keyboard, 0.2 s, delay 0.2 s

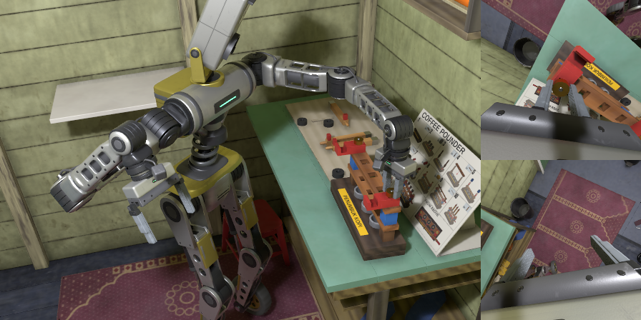R -206 740 854, 33 91 -26, -62 0 -78, 110. L 365 931 1159, 0 100 0, -51 0 86, 31. Base. Camera 1162, -4 57 82, 100 7 0

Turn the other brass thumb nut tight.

L> e24 x3
